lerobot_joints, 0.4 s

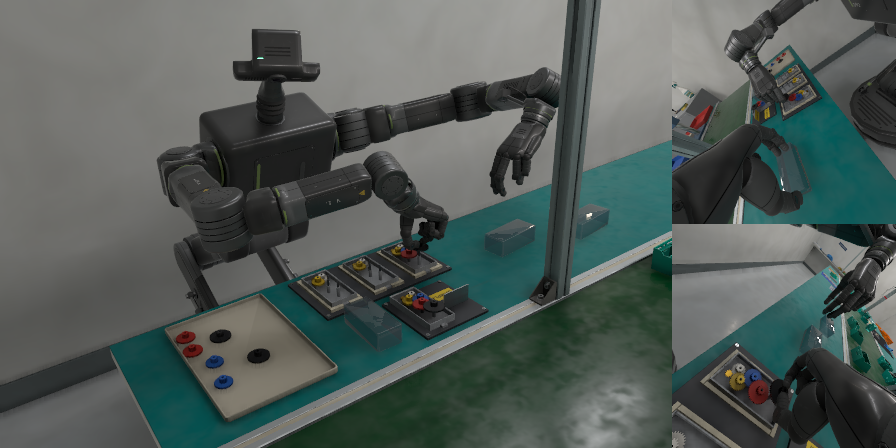R joints 112 11 -83 85 106 -62 -24, 505 125 49, 0 0 -100, -10 100 0, 0, tips 18 35 106, 19 56 108, 7 45 63, -10 43 56, -22 41 51. L joints 127 73 -90 86 128 -91 -62, 502 380 121, 0 0 -100, -17 99 0, 59, tips 15 -10 125, 24 -84 125, 6 -84 125, -10 -40 66, -21 -39 60. Torso joints 89. Base. Camera 1400 -604 661, -78 46 -43, 54 84 -7
{"right_j1.pos": 111.6, "right_j2.pos": 10.7, "right_j3.pos": -83.5, "right_j4.pos": 85.1, "right_j5.pos": 105.6, "right_j6.pos": -62.3, "right_j7.pos": -23.5, "right_grip.pos": 1, "right_thumb_x.pos": 17.8, "right_thumb_y.pos": 35.2, "right_thumb_z.pos": 105.8, "right_index_x.pos": 18.8, "right_index_y.pos": 56.0, "right_index_z.pos": 107.7, "right_middle_x.pos": 6.7, "right_middle_y.pos": 45.3, "right_middle_z.pos": 62.7, "right_ring_x.pos": -9.9, "right_ring_y.pos": 42.9, "right_ring_z.pos": 56.0, "right_little_x.pos": -21.7, "right_little_y.pos": 41.4, "right_little_z.pos": 50.6, "left_j1.pos": 127.0, "left_j2.pos": 73.2, "left_j3.pos": -90.1, "left_j4.pos": 85.9, "left_j5.pos": 127.8, "left_j6.pos": -90.7, "left_j7.pos": -61.6, "left_grip.pos": 62, "left_thumb_x.pos": 15.2, "left_thumb_y.pos": -9.8, "left_thumb_z.pos": 124.6, "left_index_x.pos": 23.8, "left_index_y.pos": -84.3, "left_index_z.pos": 125.3, "left_middle_x.pos": 6.2, "left_middle_y.pos": -84.2, "left_middle_z.pos": 125.5, "left_ring_x.pos": -9.6, "left_ring_y.pos": -40.3, "left_ring_z.pos": 66.0, "left_little_x.pos": -21.2, "left_little_y.pos": -39.0, "left_little_z.pos": 59.8, "t1.pos": 89.2, "forward.pos": 0.0, "left.pos": 0.0, "turn_left.pos": 0.0}

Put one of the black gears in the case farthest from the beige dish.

{"right_j1.pos": 111.3, "right_j2.pos": 10.7, "right_j3.pos": -83.6, "right_j4.pos": 85.2, "right_j5.pos": 105.4, "right_j6.pos": -62.2, "right_j7.pos": -23.5, "right_grip.pos": 0, "right_thumb_x.pos": 18.5, "right_thumb_y.pos": 40.1, "right_thumb_z.pos": 103.6, "right_index_x.pos": 19.6, "right_index_y.pos": 51.3, "right_index_z.pos": 105.4, "right_middle_x.pos": 6.7, "right_middle_y.pos": 45.4, "right_middle_z.pos": 62.7, "right_ring_x.pos": -10.0, "right_ring_y.pos": 43.2, "right_ring_z.pos": 55.8, "right_little_x.pos": -21.3, "right_little_y.pos": 41.5, "right_little_z.pos": 50.6, "left_j1.pos": 127.0, "left_j2.pos": 73.2, "left_j3.pos": -90.1, "left_j4.pos": 85.9, "left_j5.pos": 127.8, "left_j6.pos": -90.7, "left_j7.pos": -61.6, "left_grip.pos": 62, "left_thumb_x.pos": 15.4, "left_thumb_y.pos": -9.3, "left_thumb_z.pos": 124.6, "left_index_x.pos": 23.7, "left_index_y.pos": -83.7, "left_index_z.pos": 125.3, "left_middle_x.pos": 6.2, "left_middle_y.pos": -83.9, "left_middle_z.pos": 125.4, "left_ring_x.pos": -9.6, "left_ring_y.pos": -40.3, "left_ring_z.pos": 66.0, "left_little_x.pos": -20.8, "left_little_y.pos": -38.9, "left_little_z.pos": 59.6, "t1.pos": 89.2, "forward.pos": 0.0, "left.pos": 0.0, "turn_left.pos": 0.0}
